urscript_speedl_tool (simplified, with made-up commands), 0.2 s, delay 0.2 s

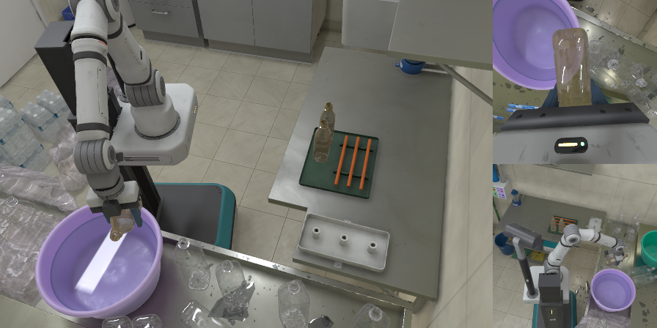R -365 851 517, 3 99 -14, 100 -2 9, 49. Camera 1892, -6 78 63, 100 8 0

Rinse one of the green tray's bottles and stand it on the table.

speedl(in_tool([0.004, -0.002, -0.001, 0.00, 0.00, 0.00]), a=5)
rq_move(149)
